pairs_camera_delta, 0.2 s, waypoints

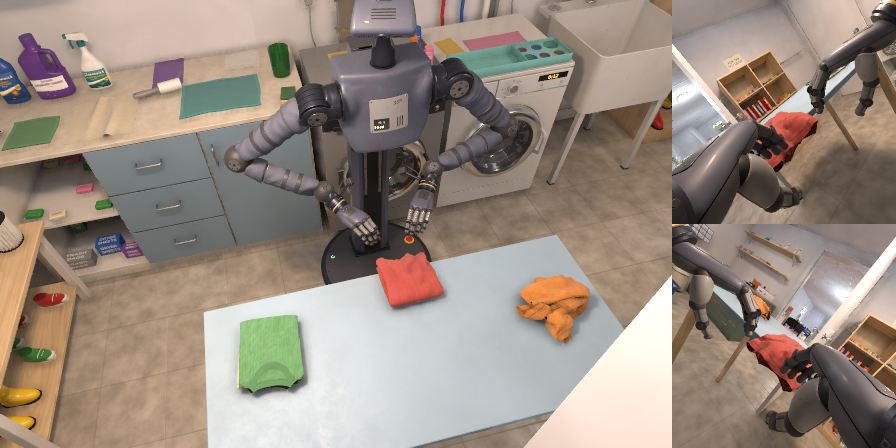R 118 43 1578, 46 79 40, 56 9 -83, 55, tips 14 12 124, 21 82 126, 4 82 126, -13 82 122, -27 84 109. L 260 12 1592, -19 93 33, 30 -27 92, 54, tips 15 -12 125, 21 -82 126, 4 -82 125, -12 -82 122, -28 -84 110. Base. Camera 1237, -6 -66 -75

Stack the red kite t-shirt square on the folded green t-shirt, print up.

R: position x=+1 y=+3 z=-1 rotation rx=-5.2 ry=+4.4 rz=-0.8 grip=+8 thumb thumb_x=+1 thumb_y=-5 thumb_z=+0 index index_x=+0 index_y=+5 index_z=+0 middle middle_x=+0 middle_y=+5 middle_z=+0 ring ring_x=+0 ring_y=+5 ring_z=+0 little little_x=+0 little_y=+4 little_z=+0 | L: position x=+1 y=+4 z=+0 rotation rx=-6.5 ry=-2.2 rz=-0.8 grip=+8 thumb thumb_x=+0 thumb_y=+5 thumb_z=+0 index index_x=+0 index_y=-5 index_z=+0 middle middle_x=+0 middle_y=-5 middle_z=+0 ring ring_x=+0 ring_y=-5 ring_z=+0 little little_x=+0 little_y=-4 little_z=-1
